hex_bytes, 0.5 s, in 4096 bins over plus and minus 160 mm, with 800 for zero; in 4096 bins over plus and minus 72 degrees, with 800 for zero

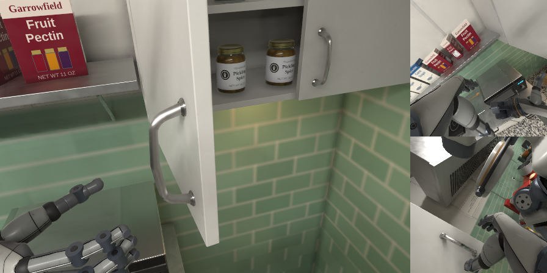R -122 208 235, 83 -18 53, 54 -1 -84, 85, tips 15 -4 124, 21 96 125, 4 96 125, -12 96 122, -28 97 106. L -331 86 209, 0 100 0, 26 0 -97, 96, tips 15 12 123, 21 -106 124, 4 -106 125, -12 -107 122, -28 -104 102. Camera 1810, -3 47 88, 100 6 0

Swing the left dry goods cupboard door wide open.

7F68087E780880E7FE1E4800800800800800800800800800800800800800800800800800800800800800000800800800800800800800800800800800800800800800
